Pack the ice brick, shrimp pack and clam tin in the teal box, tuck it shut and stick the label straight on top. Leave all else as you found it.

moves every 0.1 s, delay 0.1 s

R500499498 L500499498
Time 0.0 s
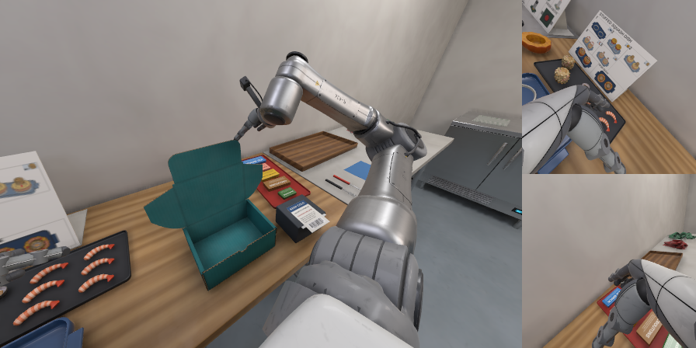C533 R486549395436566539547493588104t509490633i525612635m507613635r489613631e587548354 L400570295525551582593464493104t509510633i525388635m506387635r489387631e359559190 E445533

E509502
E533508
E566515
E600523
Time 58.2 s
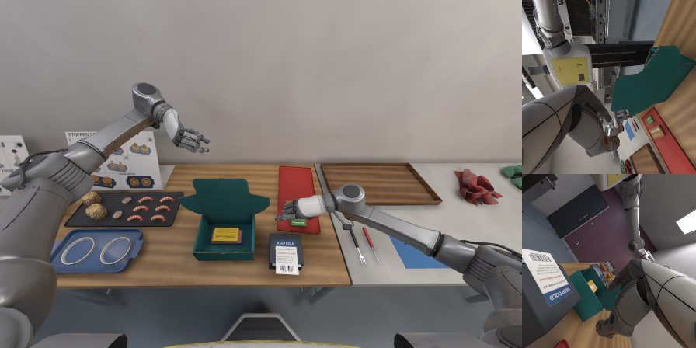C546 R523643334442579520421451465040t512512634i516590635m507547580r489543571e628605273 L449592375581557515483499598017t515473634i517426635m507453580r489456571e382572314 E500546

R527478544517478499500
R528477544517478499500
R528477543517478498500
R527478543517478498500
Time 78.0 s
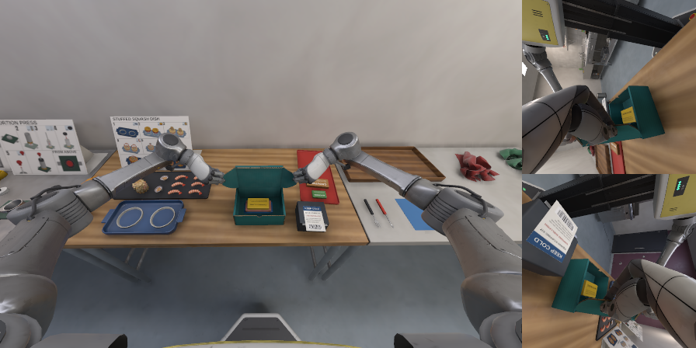C546 R533634373442570541443501418000t517542634i518554635m507547575r489543566e614591302 L458635373559570540444499583000t518455634i518442635m507453575r489456566e378589303 E500546

R485499485501519502500t504533484m500500497r500501497 L515500485500480499500t504467484m500500497r500499497
R484499486501520501500t504531485m500500497r500501497 L516499487501481499500t504468484m500500497r500499497
R483499488500520500500t504531485i507469483m500500497r500501497 L517499488501481499500t504468483m500500497r500499497
R482500490500519501500t504531485m500500497r500501498 L518500490500481499500t504468483m500499497r500499498
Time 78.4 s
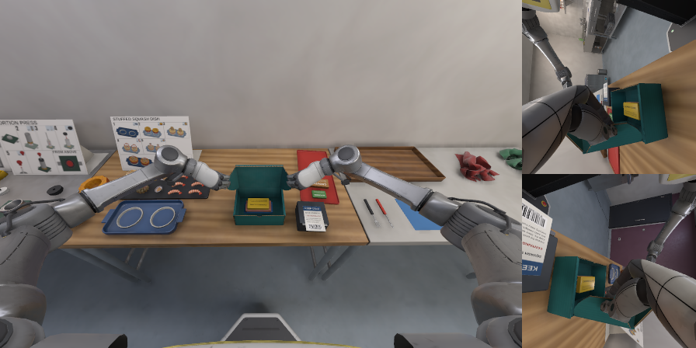C546 R528635368456570556422501438000t517543634i518555635m507547571r489544563e622593293 L464635368545570556423499563000t518455634i518442635m507453571r489456562e370591294 E500546

R482500492501518501500t504531485m500501498 L518500491500481499500t504468484r500499499
R482501492501517501500t504531485m500501498r500502499 L518500492501483499500t504469484m500499498r500498499
R485503490502514501500t504531485i507468482 L515503491502487499500t504469484i507532482m500499499
R489506488503510501500t504530485 L511506489504490498500t504469484
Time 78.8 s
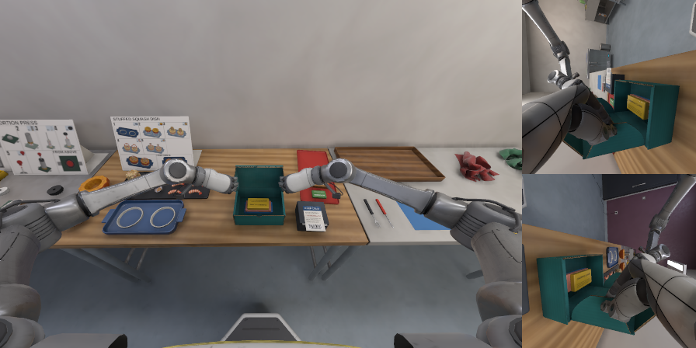C546 R521635366472569567408500461000t517543633i518556636m507548568r489546561e624590292 L470635366529569566408500540000t518454634i518441635m507452568r489454560e367588293 E500546

R493510486505505502500t504530485 L507510486505494498500t503469485
R496513484506502502500t504531485 L504513484506498498500t503469484
R498516484506500502500t504530485 L501515484506500498500t503469484
R499518484506499502500t504530485 L500517485506500498500t503469484
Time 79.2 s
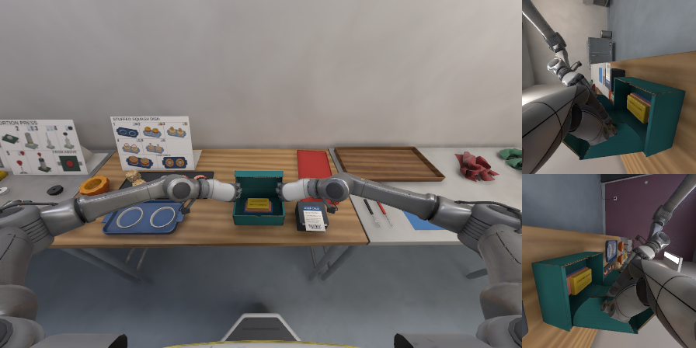C546 R519639361475563574405500469000t517543633i518556636m507548567r489547560e626589291 L472639361525563574405500533000t518454634i518441635m507451568r489453560e366588291 E500546

R499519486506499502500t504530485 L500518486506501498500t503469484
R499520487506499501500t504530485 L501518487506501498500t503470484
R499519489506499501500t503530485 L501518489505500498500t503470484
R498519491505499501500t503530485 L501517491505500498500t503470485
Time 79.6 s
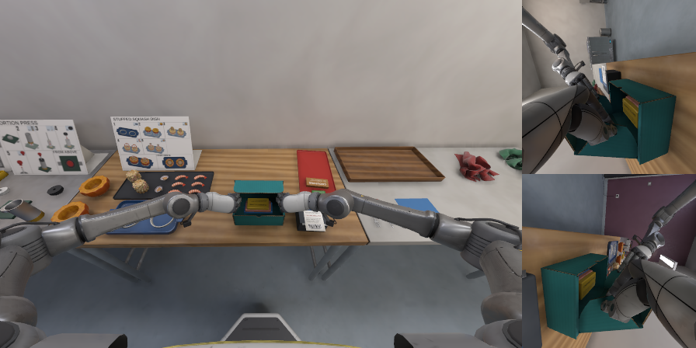C546 R519646356474555580405500469000t517543633i518556635m507548567r489547560e627596284 L472646356527555579405500533000t518454634i518441635m507451568r489453560e365595284 E500546

R498518493504499501500t503530485 L500517492505501499500t503470485
R498518494504499501500t503530485 L500516493505501499500t503470485
R499514495503499501500t503530485 L500513494504500499500t503470485
R499510496502499501500t503530485 L500509496502500499500t503470485
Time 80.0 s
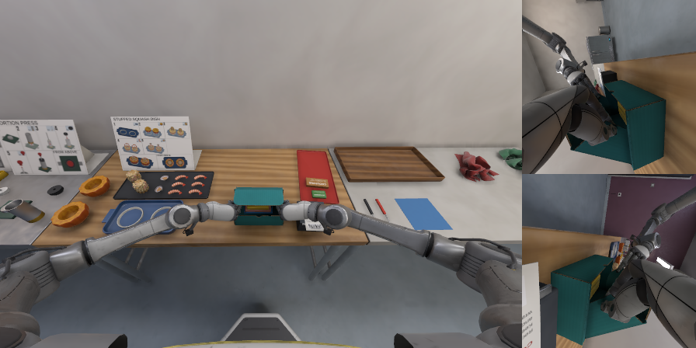C546 R519652354473548583405500469000t517543633i518556635m507548567r489547560e626605277 L472653354528549583405500533000t518454634i518441635m507451568r489453560e367607274 E500546

R499507498t503530485 Lt503470485
Rt503531485 Lt503470485
Rt503530485 Lt503470485
Rt503530485 Lt503470485
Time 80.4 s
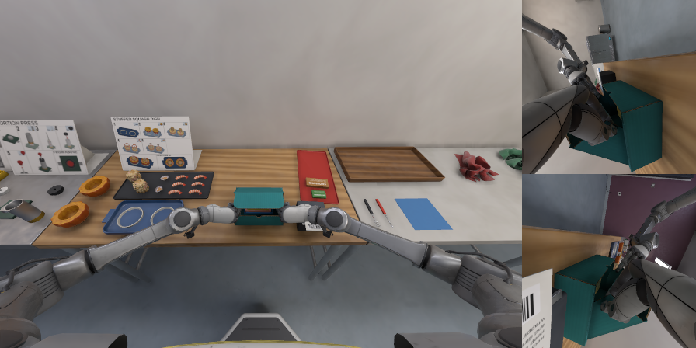C546 R519653354472546584405500469000t517543633i518556635m507548567r489547560e624612271 L472654354528547584405500532000t518454634i518441635m507451568r489453560e369612270 E500546

R499502499t503530485 Lt502477490i505525488
Rt503530486 Lt500492497i501509497
Rt503530486 L500500499t500501500i500499500
Rt503530486
Rt503530485
Rt503530485 Lt500500499i500500499
Rt503530485 Lt500502500i500498500
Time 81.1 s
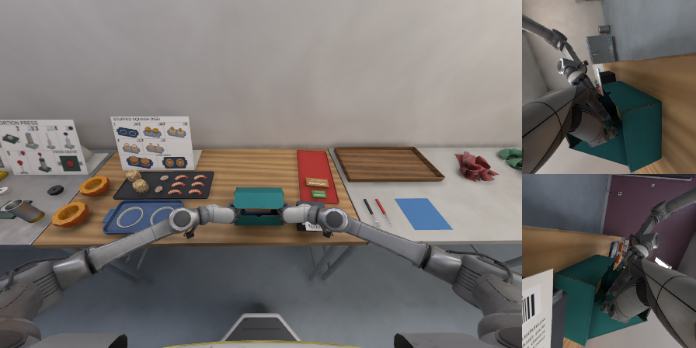C546 R519653353472546584405500469000t517543633i518556635m507548567r489547560e624611271 L472654354529547583405500533000t517456634i517439636m507451568r489453560e369612270 E500546

Rt503530486 Lt499508500i499493500m500501503r500501503
Rt503530486 Lt498513500i499490500m500501505r500503506
Rt503530486 Lt498513500i499494500m500501508r500503507
Rt503530486 Lt498510500m499500505r500502507
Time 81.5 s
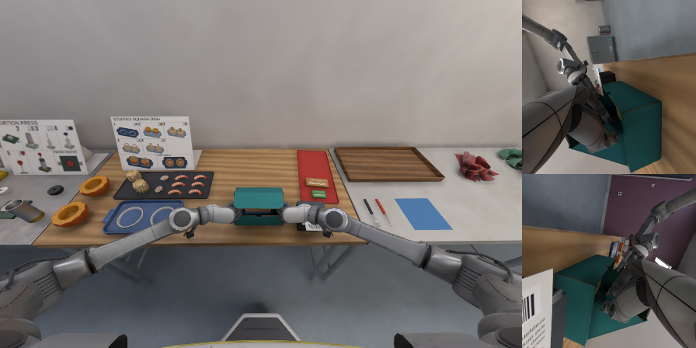C546 R519653353472546584405500469000t517543633i518556635m507548567r489547560e624611271 L472654354529548583406500533009t516467634i517431635m507452572r489456565e369612270 E500546

Rt503530486 Lt500502500m499499504
Rt503530486 Lt500498500m500500502r500500503
Rt503530486 Lt501496501m500500502
Rt503530486 L500499498m500500502
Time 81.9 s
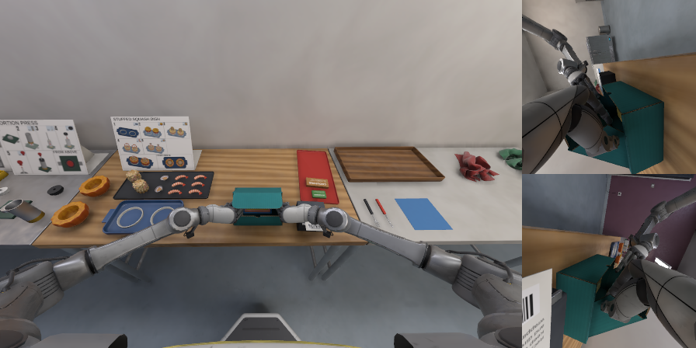C546 R519653353472546584405500468000t517543633i518556635m507548567r489547560e624611271 L472654354529547583406500533014t515471634i516430636m507452577r489457571e369612270 E500546

Rt503530486 L499497495t500498500m500500502
Rt503530486 L498495491500501500500t501497500m500500502
Rt503530486 L495492486500502500500t501497499
Rt503530486 L492490483499503500500m500500501
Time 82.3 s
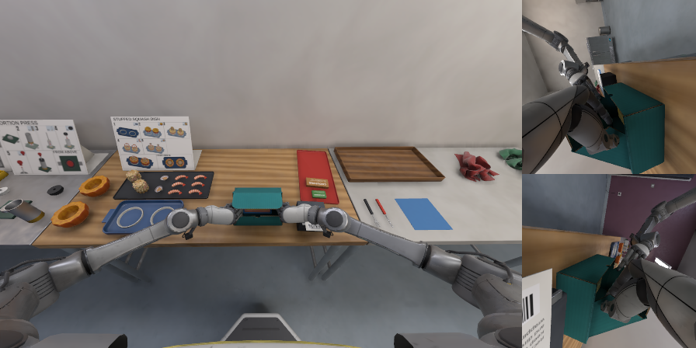C546 R519653353472546584405499468000t517543633i518556635m507548567r489547560e624611271 L472653351530548583406500534012t515469635i516430636m507453579r489457571e368611269 E500546

Rt503530486 L487490485497507501500
Rt503530486 L483491491495512502500t500501500
Rt503530486 L482491496494515502500
Rt503530486 L481492500493516502500
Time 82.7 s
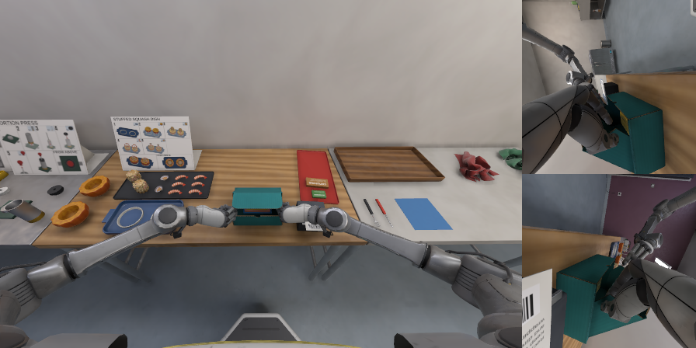C546 R519653354472546584405500468000t517543633i518556635m507548567r489547560e624612271 L466649346538552576411500545010t516468634i516430636m507453580r489457571e363608265 E500546

Rt503530486 L483491506493517502500
Rt503530486 L486489514492518502500
Rt503530486 L492486525492518503500
Rt503530486 L497484533492517503500
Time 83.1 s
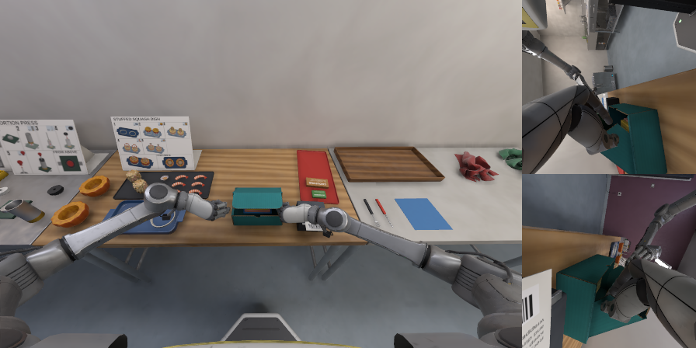C546 R519653354472546584405500469000t517543633i518556635m507548567r489547560e624612271 L460646349554561558425504566011t515468634i516430636m507453580r489457571e363603271 E500546

Rt503530486 L500483538492517503500
Rt503530486 L501483538492517503500
Rt503530486 L505486538492517503500
Rt503530486 L511491537493517503500
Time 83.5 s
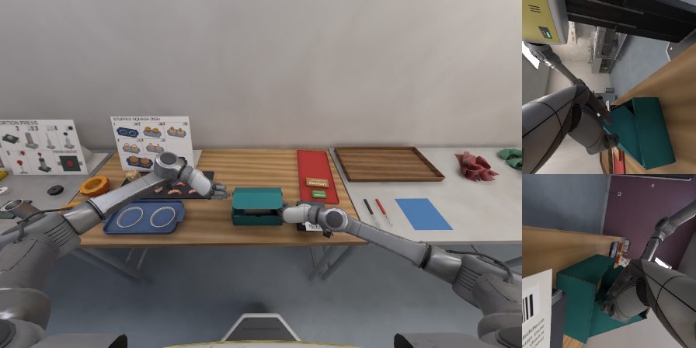C546 R519653353472546584405500469000t517543633i518556635m507548567r489547560e624611271 L461640363564568537443509582011t515468634i516430636m507453580r489457571e372597292 E500546

Rt503530486i507467482 L524499535493516503500
Rt503530486 L535507531493514503500
Rt503530486 L537511523495512503500
Rt503530486 L533511514497509503500
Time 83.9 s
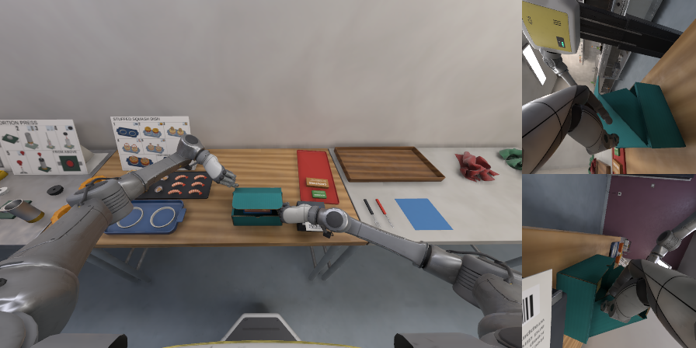C546 R519654353472546584405500469000t517543633i518556635m507548567r489547560e624611270 L471641376568572514462517591011t515468634i516430636m507453580r489457571e396593314 E500546

Rt503530485i507467481 L526509504
Rt503530485 L519506497500501502500
Rt502530486 L511503495
Rt503530486 L507502496
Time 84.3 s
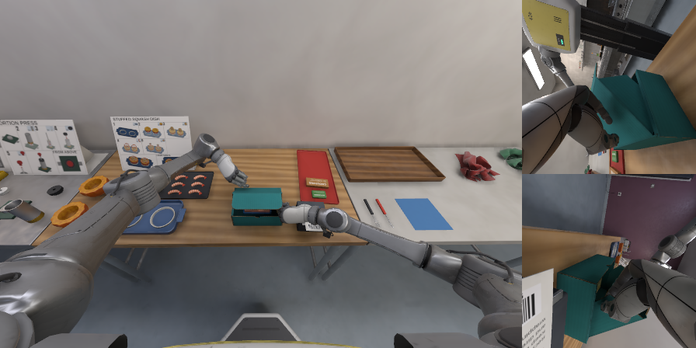C546 R519654353472546584405500468000t517543633i518556635m507548567r489547560e623611270 L481645377567574509468518593011t515468634i516430636m507453580r489457571e412592322 E500546

Rt503530486
Rt503530486 L501500498
Rt503530486
Rt503530486
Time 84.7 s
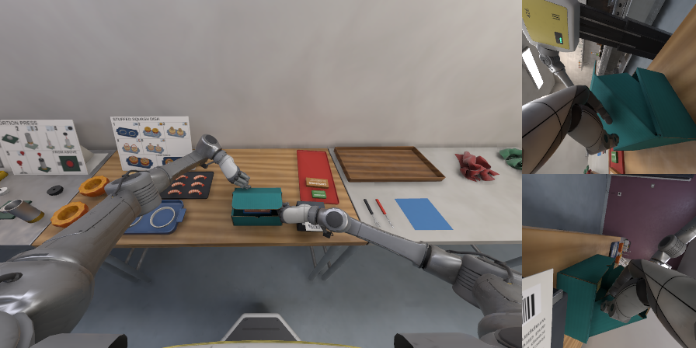C546 R519654353472546584405499468000t517543633i518556635m507548567r489547560e623611270 L482646377566574509467518593011t515468634i516430636m507453580r489457571e413593321 E500546

Rt503530486
Rt503530486
Rt502530486
Rt502530486 L498498499
Rt502530486
Rt502530486 L499499498
Rt502530486
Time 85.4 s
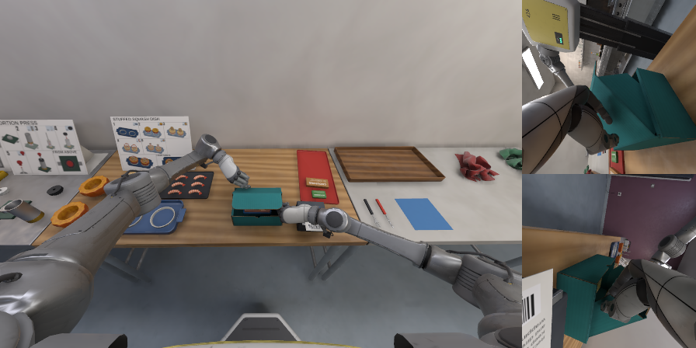C546 R519654353472546584405499468000t517543633i518555635m507548567r489547560e624611270 L482645377566574509467518593011t515468634i516430636m507453580r489457571e413593321 E500546

Rt502530486
Rt501516494i503483492
Rt500499500i500499500
Ri498500500
Ri497500499
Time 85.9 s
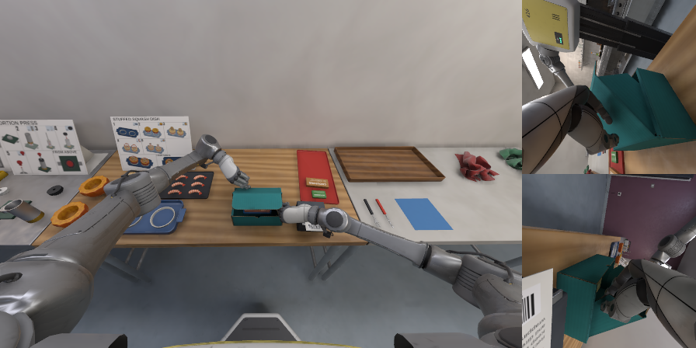C546 R519654353472546584405499468000t517542634i521557636m507548567r489547560e623611270 L482646377566574509467518593011t515468634i516430636m507453580r489457571e413593321 E500546

Rt500500499
Ri500502500
Rt500498499i499506499m500500501
Rt499493500i498514498m500499506r500498505
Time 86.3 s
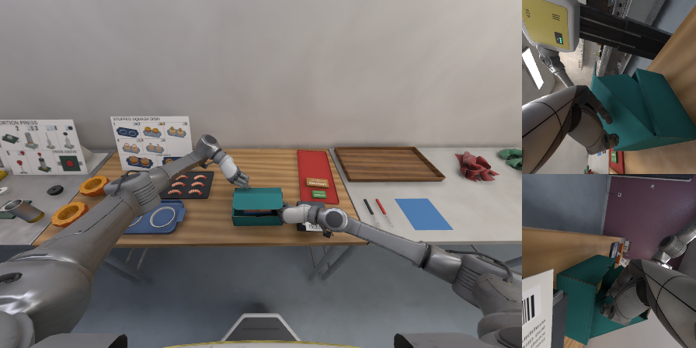C546 R519654353472547584405500468000t517538634i518558636m507548567r489547560e624611270 L482646377566574509467518593011t515468634i516430636m507453580r489457571e413593321 E500546

Rt498489501i497517499m500497506r500497507
Rt499493501i499508500m500500505r500497507
Rt500499500m500501505r500499506
Rt500502500i500496500
